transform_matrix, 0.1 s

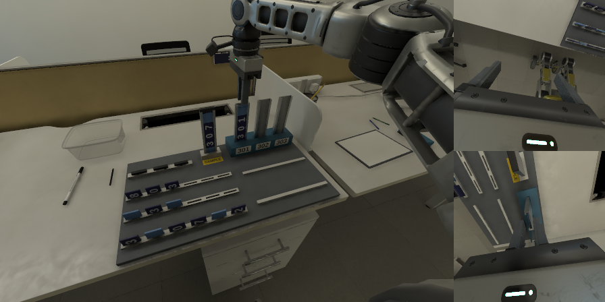R 589 -227 215, 0 0 -100, 100 0 0, 18. L 280 320 303, 0 0 -100, 0 -100 0, 110. Base. Head -18 42. Camera 120 -26 460, 71 -23 -67, -31 -95 0
right matrix: 0.004 1.000 0.002 0.589 1.000 -0.004 -0.003 -0.227 -0.003 0.002 -1.000 0.215; gripper: 0.018
left matrix: 1.000 0.000 0.000 0.280 0.000 -1.000 0.000 0.320 0.000 0.000 -1.000 0.303; gripper: 0.110
base: 0.000 0.000 0.000
head: -0.313 0.734

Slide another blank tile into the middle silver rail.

right matrix: 0.003 1.000 0.002 0.589 1.000 -0.003 -0.003 -0.227 -0.003 0.002 -1.000 0.215
left matrix: 1.000 0.000 0.000 0.279 0.000 -1.000 0.000 0.320 0.000 0.000 -1.000 0.303
